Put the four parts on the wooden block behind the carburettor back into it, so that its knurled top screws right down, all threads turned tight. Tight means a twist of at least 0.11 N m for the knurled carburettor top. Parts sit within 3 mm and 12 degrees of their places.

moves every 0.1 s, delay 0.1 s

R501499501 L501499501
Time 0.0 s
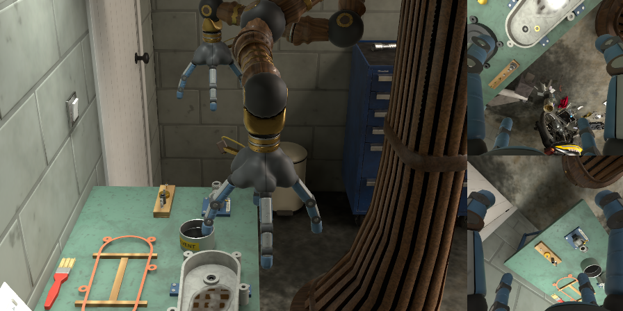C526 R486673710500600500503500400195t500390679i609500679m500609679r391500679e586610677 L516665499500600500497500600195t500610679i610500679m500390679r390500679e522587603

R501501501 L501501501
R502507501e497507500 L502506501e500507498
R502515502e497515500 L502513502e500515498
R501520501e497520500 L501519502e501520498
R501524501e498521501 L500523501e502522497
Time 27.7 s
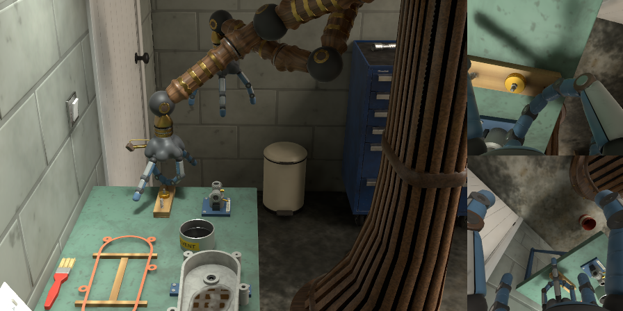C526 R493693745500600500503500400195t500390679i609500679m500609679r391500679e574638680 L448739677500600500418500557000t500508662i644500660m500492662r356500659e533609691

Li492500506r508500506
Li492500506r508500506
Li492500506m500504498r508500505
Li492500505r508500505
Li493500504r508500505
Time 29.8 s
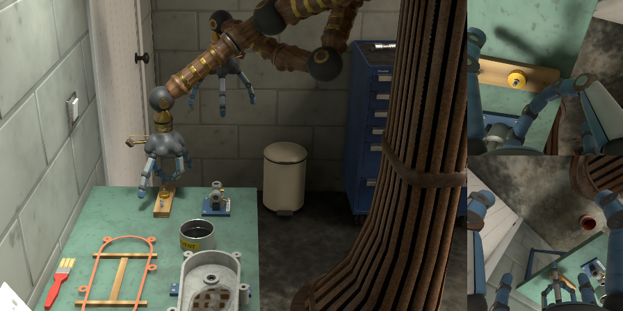C526 R493693745500600500503500400195t500390679i609500679m500609679r391500679e574638680 L448735677500600500418500557000t500507662i621500674m500492663r379500674e533605693

hold
hold
hold
L501494499
L501487500
L501475500
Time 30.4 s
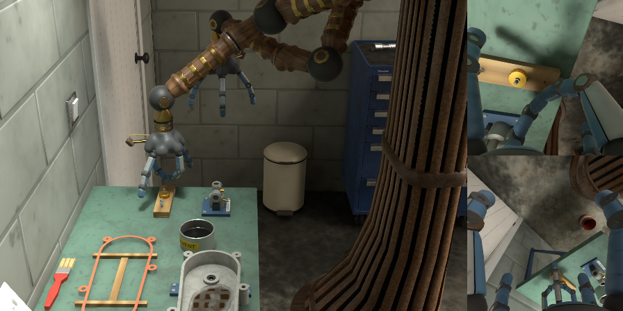C526 R493693745500600500503500400195t500390679i609500679m500609679r391500679e574638680 L448734677500600500418500557000t500507662i621500674m500492663r379500674e533604694

L502465499e500477514
L506458497e501472517
L512456493e505471519
L524465487e510474521
L536478480e514482520
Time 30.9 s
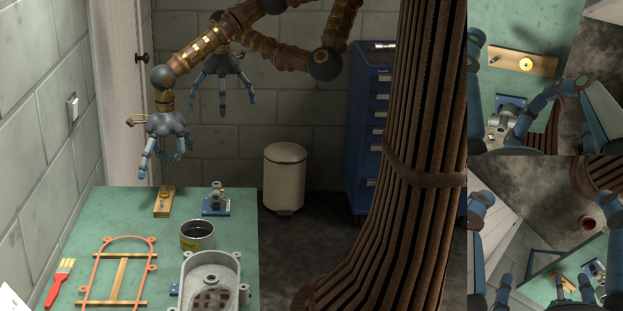C526 R493693745500600500503500400195t500390679i609500679m500609679r391500679e574638680 L450715675499600500418499557000t500507662i621500674m500492663r379500675e536590705

L543489476e513488516
L546496474e512492513
L547500473e512497511
L546500475e510497509
L541500477
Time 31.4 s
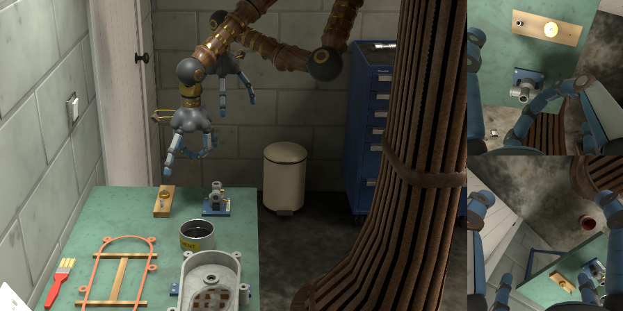C526 R493693745500600500503500400195t500390679i609500679m500609679r391500679e574638680 L473709663499600500418499557000t500507662i621500674m500492663r379500675e544582716

L535501480
L524504486
L515507492
L508508495
L504506498
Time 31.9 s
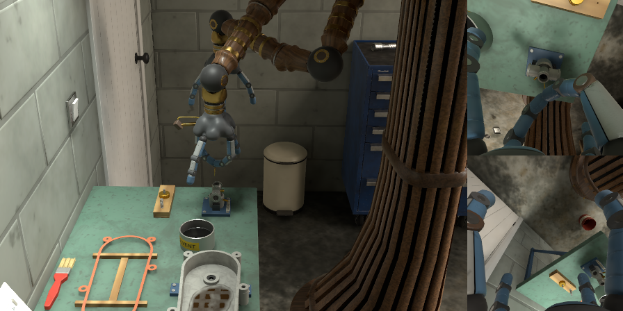C526 R493693745500600500503500400195t500390679i609500679m500609679r391500679e574638680 L489711654500600500418500557000t500507662i621500674m500492663r379500675e548583719

L502504500
L501502500
hold
hold
L500504499502500499500
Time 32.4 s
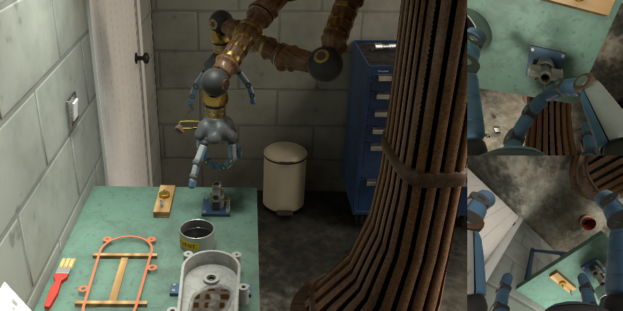C526 R493693745500600500503500400195t500390679i609500679m500609679r391500679e574638680 L490713654500600500418500557000t500507662i621500674m500492663r379500675e548585718

L500510498504500498500
L500516498505500497500
L500519498506500497500
L501517499
L502513499
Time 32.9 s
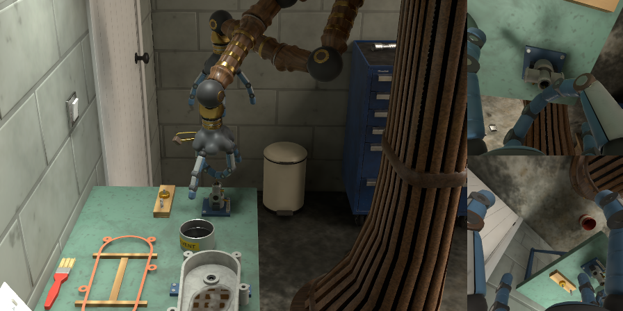C526 R493693745500600500503500400195t500390679i609500679m500609679r391500679e574638680 L489721654505600508418500557000t500507662i621500674m500492663r379500675e543589712

L502508499
L501505501
L501503501e495501495
L501502499e495499496
Le497501497
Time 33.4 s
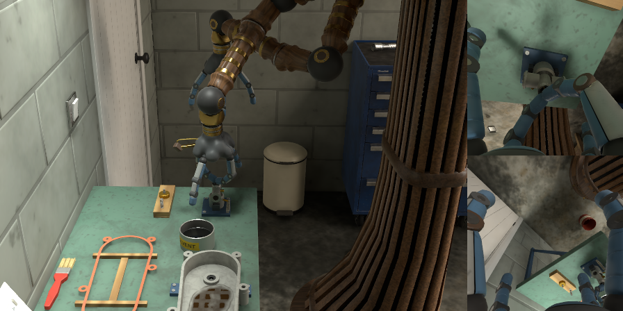C526 R493692745500600500503500400195t500390679i609500679m500609679r391500679e574638680 L490725654505600508418499557000t500507662i621500674m500492663r379500675e542592710

hold
hold
hold
L501499501
hold
hold
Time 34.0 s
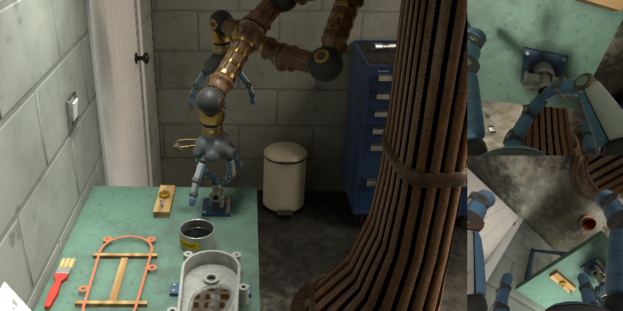C526 R493693745500600500503500400195t500390679i609500679m500609679r391500679e574638680 L490725654504600508418499557000t500507662i621500674m500492663r379500675e542592710

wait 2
Lm500503498
Lt500499499m500501499
Lt500501500m500499500
Lt500502500m500498500
Lt500503500m500497500
Lt500506500i509500495m500494500r491500495
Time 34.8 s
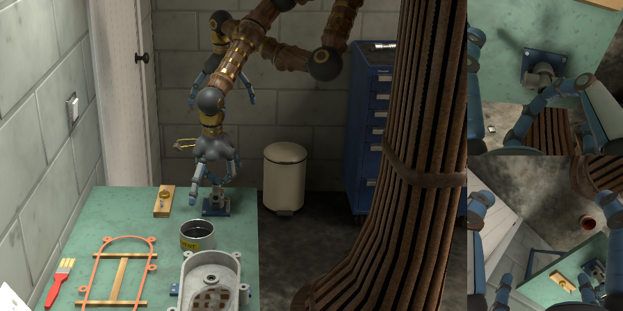C526 R493693745500600500503500400195t500390679i609500679m500609679r391500679e574638680 L489725654504600508418499557000t500509662i621500674m500491662r379500675e542592710

Lt500508500i515500491m500492500r484500490
Li516500490r484500489
Li515500490r485500489
Li511500491m500498501r489500492
L501498500i508500494r492500494
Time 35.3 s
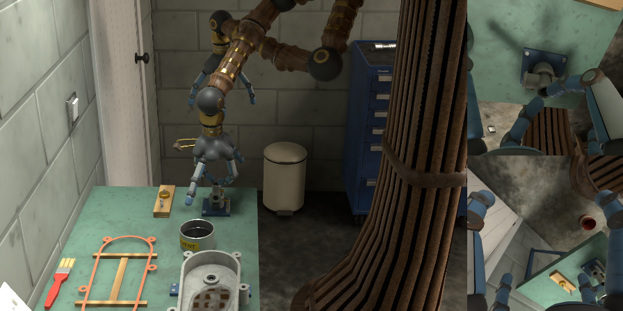C526 R493693745500600500503500400195t500390679i609500679m500609679r391500679e574638680 L489725654504600508418499557014t500517662i640500663m500483662r360500662e542592710

L501494500i503500497
L502489500498500501500i505500496r499500499
L502486501496500503500
L501486501494500504500t500501501
L501489500495500502500i501500499
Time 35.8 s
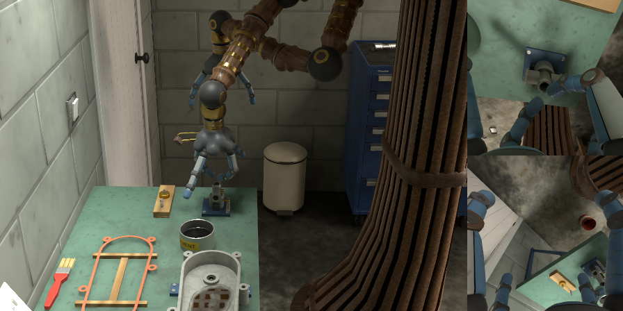C526 R493693745500600500503500400195t500390679i609500679m500609679r391500679e574638680 L490721654501600504418499557014t500517662i645500658m500483663r355500659e544589713

L501493500497500501500r498500498
L501496500
L501498499
hold
hold
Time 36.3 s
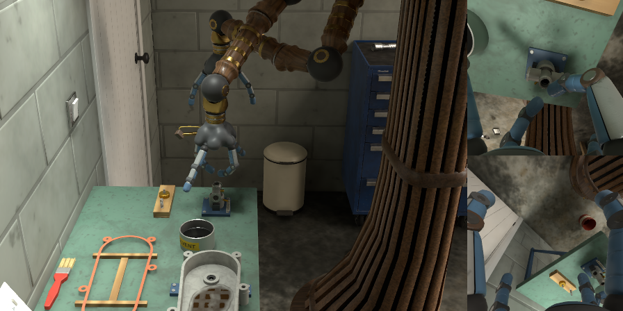C526 R493693745500600500503500400195t500390679i609500679m500609679r391500679e574638680 L489718654500600500418500557015t500518663i646500658m500483663r356500659e548588717

hold
Lt500504503i498500501m500496503r499500499
L501499500t500523514i490500508m500476514r507500506
Lt500550520i478500515m500443521r519500513
Lt500567516i470500518m500425516r529500517
Lt500560505i473500514m500435503
Lt500545495m500456494r517500507
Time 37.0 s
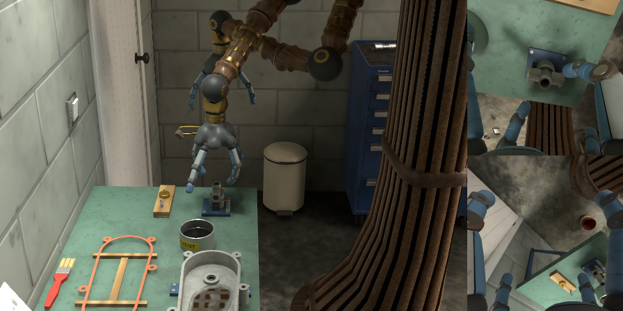C526 R493693745500600500503500400195t500390679i609500679m500609679r391500679e574638680 L489718654500600500418500557110t500564684i627500671m500434684r373500672e548588717

Lt500525494
hold
Lt500504499
hold
L501498500t500492500i495500500m500504500r505500500
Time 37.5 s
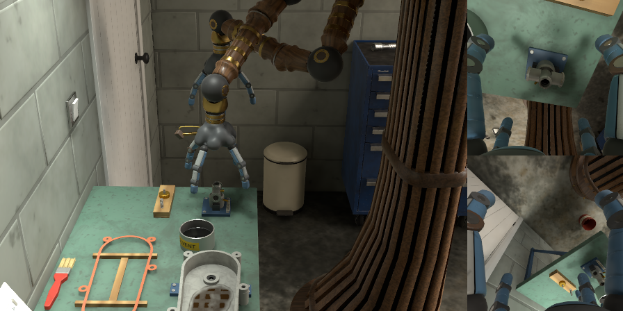C526 R493693745500600500503500400195t500390679i609500679m500609679r391500679e574638680 L490718654500600500418500557195t500610678i610500678m500391679r389500678e548588717

L500494499t500487500i490500500m500510500r510500500
L495491498t500488500i487500500m500512500r513500500
L486492497t500491500i488500500m500512500r512500500
L475495494t500495500i488500500m500512500r512500500
L463499492t500496500i488500500m500512500r512500500
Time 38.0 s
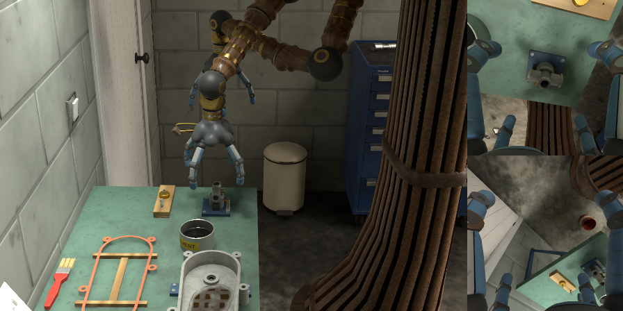C526 R493693745500600500503500400195t500390679i609500679m500609679r391500679e574638680 L486715653500600500418500557173t500596679i597500679m500403679r403500679e546586716

L456502491t500496500i488500500m500512500r512500500e473507473
L453502490t500494500i488500500m500512500r512500500e471507469
L453502490t500492500i488500500m500512500r512500500e474511468
L455503490t500491500i488500500m500512500r512500500e475512466
L461506492t500491500i488500500m500512500r512500500e478513466
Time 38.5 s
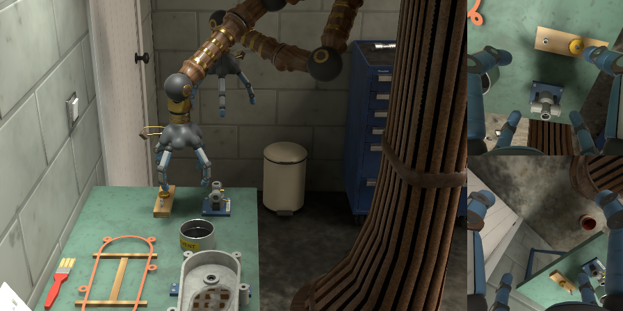C526 R493693745500600500503500400195t500390679i609500679m500609679r391500679e574638680 L462716648501600500418501557146t500588679i579500679m500421679r421500679e533590702

L472513494t500491500i488500500m500512500r512500500e484515470
L484518497t500491500i488500500m500512500r512500500
L493516499t500491500i488500500m500512500r512500500
L499512500t500490500i488500500m500512500r512500500
L502507500t500489500i488500500m500512500r512500500
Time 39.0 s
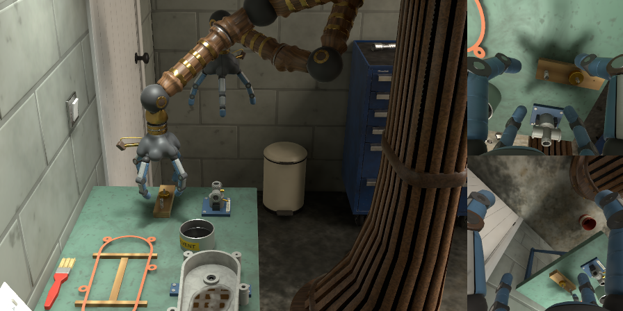C526 R493693745500600500503500400195t500390679i609500679m500609679r391500679e574638680 L447724645501600500418501557115t500573679i562500679m500439679r438500679e525597688

L502504500t500488500i488500500m500512500r512500500
L501502501t500488500i488500500m500512500r512500500
Lt500488500i488500500m500512500r512500500
L501500500t500488500i488500500m500512500r512500500
Lt500487500i488500500m500512500r512500500
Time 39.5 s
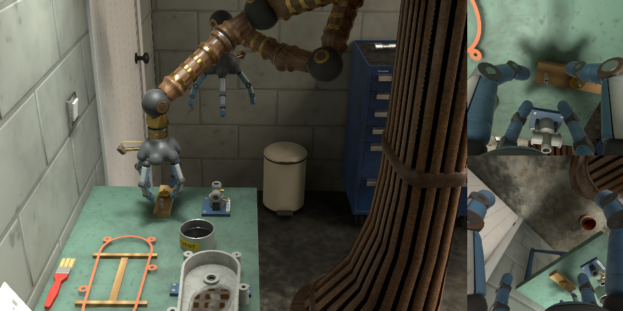C526 R493693745500600500503500400195t500390679i609500679m500609679r391500679e574638680 L447726646500600500418500557080t500556679i544500679m500456679r456500679e526599687

Lt500487500i488500500m500513500r512500500
Lt500487500i487500500m500513500r512500500
Lt500487500i487500500m500513500r513500500
Lt500487500i494500500m500506500r506500500
Lt500487499i494500499m500505499r506500499
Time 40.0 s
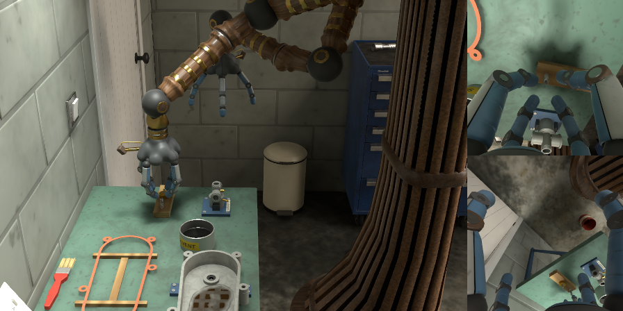C526 R493693745500600500503500400195t500390679i609500679m500609679r391500679e574638680 L447726645500600500418500557042t500536679i527500679m500474680r473500679e526600687

L501502501t500498499m500504498
L500508501t500497498i491500497m500509497r510500497
L500512501t500498500i499500500m500501500r502500500
L501514500
L501512500t500497501
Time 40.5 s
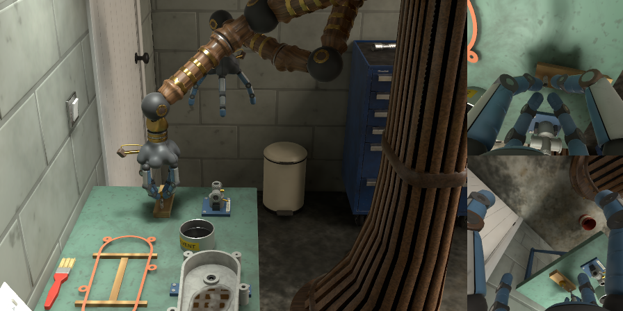C526 R493693745500600500503500400195t500390679i609500679m500609679r391500679e574638680 L447729646500600500418500557024t500526678i519500678m500482678r481500678e526602685

L501507500t500501500i501500500m500499500r499500500
L501503500t500497498i494500497m500506497r506500497
L502502500t500497500i500500501m500499500r499500500
Lt500497500i497500499m500503499r503500499
Lt500495498i493500497m500507497r507500497
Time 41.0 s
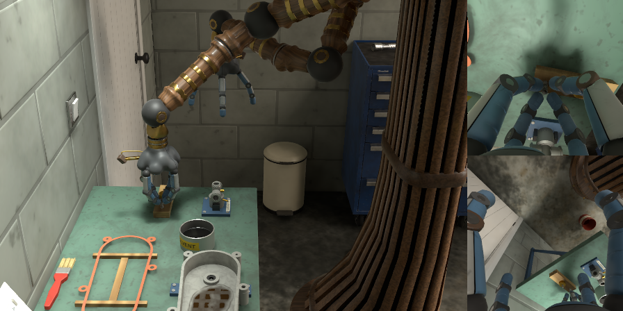C526 R493693745500600500503500400195t500390679i609500679m500609679r391500679e574638680 L447734646500600500418500557020t500523678i518500677m500482677r482500677e526605683

Lt500492496i488500493m500512494r512500494
Lt500501501i504500502m500496502r496500502
L501499500r492500504
Li510500504m500489505r490500504
Li504500502m500495502r495500502
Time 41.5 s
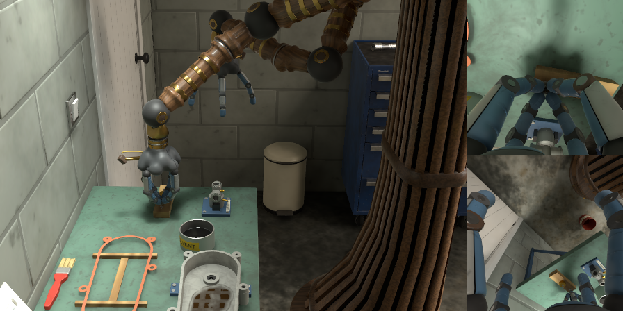C526 R493693745500600500503500400195t500390679i609500679m500609679r391500679e574638680 L447734646500600500418500557016t500519678i517500678m500483677r483500677e526605683

Lt500498500i498500500m500501500r502500500
Lt500495500i495500500m500506500r505500500
Li494500500r506500500
Lt500495500i494500500m500505500r506500500
Lt500495500i494500499m500506499r506500499
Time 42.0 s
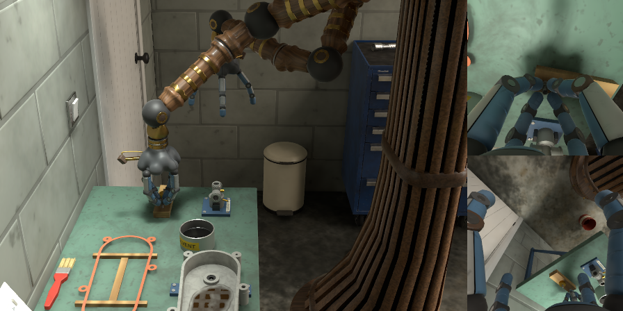C526 R493693745500600500503500400195t500390679i609500679m500609679r391500679e574638680 L447734646500600500418500557014t500517679i518500679m500483679r482500679e526605683

Lt500495500i494500499m500506499r506500499
Lt500495500i494500500m500506500r506500500
Lt500499499i497500499m500503499r503500499
Lt500496497i493500495m500507495r507500495
Lt500495496i492500494m500508494r508500494
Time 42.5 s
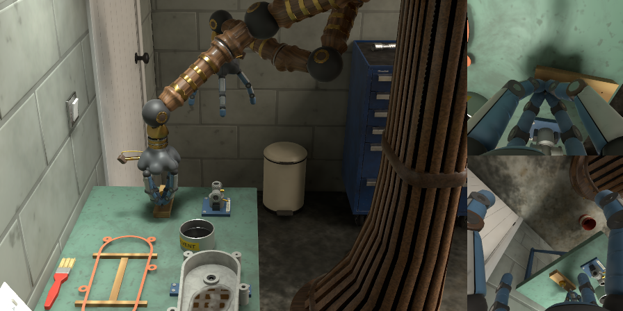C526 R493693745500600500503500400195t500390679i609500679m500609679r391500679e574638680 L447734646500600500418500557006t500513680i513500681m500487680r487500680e526605683

L501499500m500507495
L501494500r507500496
L501488500i493500496e496493500
L501480500e496487504
L502472500e498484509
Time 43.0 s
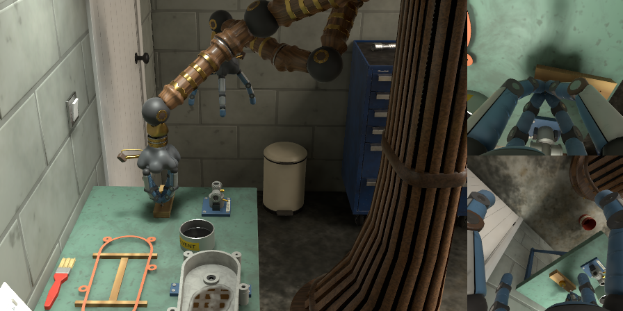C526 R493693745500600500503500400195t500390679i609500679m500609679r391500679e574638680 L447732646500600500418500557005t500512678i512500679m500488678r488500679e526603684

L506463501e501478516
L512458502e503474521
L523464504e509476525
L535474507e515480528
L544485508e520486529
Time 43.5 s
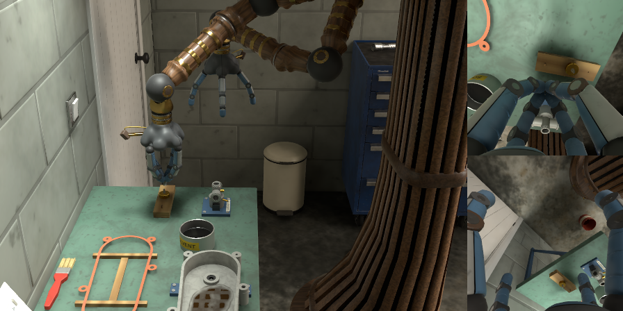C526 R493693745500600500503500400195t500390679i609500679m500609679r391500679e574638680 L452713647499600500418499557005t500512678i512500679m500488678r488500679e528590697

L549494508e523492528
L551500509e523495525
L550501508e524497523
L544501507e520497518
L535501506
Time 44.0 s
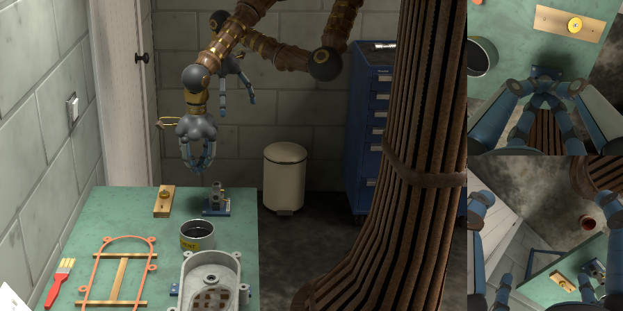C526 R493693745500600500503500400195t500390679i609500679m500609679r391500679e574638680 L478710652499600500418499557005t500512678i512500679m500488678r488500679e542583714

L524504503
L515508501
L507508500
L503505500
L502503500
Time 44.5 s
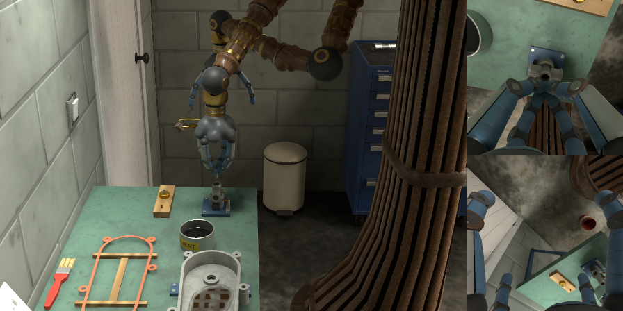C526 R493693745500600500503500400195t500390679i609500679m500609679r391500679e574638680 L490713654500600500418500557005t500512678i512500679m500488678r488500679e548584718

L502502500
hold
hold
hold
L500505499
L500511498
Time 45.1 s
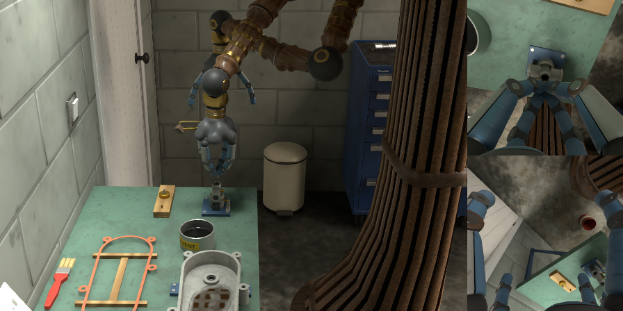C526 R493693745500600500503500400195t500390679i609500679m500609679r391500679e574638680 L490714654500600500418500557005t500512678i512500679m500488678r488500679e548585718

L501513499
L501512500
L501509500
L501506499
L501503499
